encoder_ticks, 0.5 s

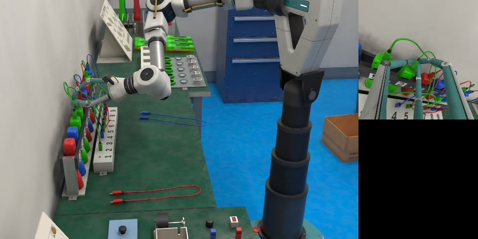R joints 79 42 -120 103 6 -92 -152, 707 -331 205, 75 -57 -33, -56 -82 16, 6, tips 0 -15 199, 7 3 198, -5 4 198. Torso joints 448. Base. Camera 1041 1111 863, -41 -79 -45, -89 46 0
2946,2529,681,3216,2111,1002,314,6,0,-15,199,7,3,198,-5,4,198,448,0,0,2048

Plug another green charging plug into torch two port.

2956,2545,696,3251,2154,1016,293,23,0,15,186,-8,-16,188,7,-18,188,448,0,0,2048
